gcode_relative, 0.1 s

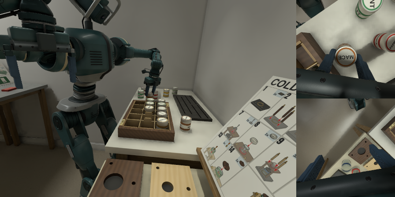R 259 -361 263, -1 0 -100, 26 97 0, 110. L 275 263 77, -21 8 -97, 39 92 -1, 48. Base. Camera 649 -575 347, -39 86 -32, 90 43 5

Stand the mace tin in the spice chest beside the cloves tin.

T2 G91 G1 X0.8 Y-1.9 Z20.8 A0.0 B0.0 C0.0 S39.9
